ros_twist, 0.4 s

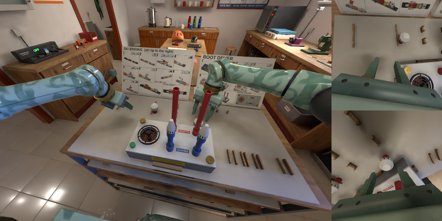R 542 -86 110, -22 13 -97, -51 -86 0, 60. L 508 265 149, 48 -15 -86, -28 -96 1, 42. Base. Camera 156 14 493, 71 12 -70, 17 -98 0

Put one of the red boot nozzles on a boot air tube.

right_twist: {linear: {x: 0.000, y: 0.000, z: 0.000}, angular: {x: 0.00, y: 0.00, z: 0.00}}
right_gripper: {position: 0.060}
left_twist: {linear: {x: 0.062, y: 0.093, z: -0.081}, angular: {x: 0.02, y: 0.02, z: 0.62}}
left_gripper: {position: 0.042}
cmd_vel: {linear: {x: 0.000, y: 0.000}, angular: {z: 0.000}}
